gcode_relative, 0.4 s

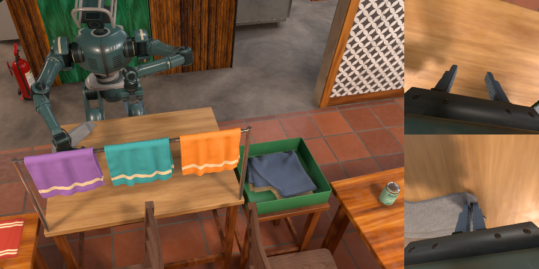R 603 -231 814, -9 -2 -100, 99 14 -9, 7. L 410 116 969, 14 -2 -99, 1 100 -2, 59. Base. Camera 1953 112 2242, -70 17 -69, 22 98 1

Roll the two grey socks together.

T1 G91 G1 X-2.1 Y0.0 Z0.1 A-0.2 B0.0 C0.0 S4.3
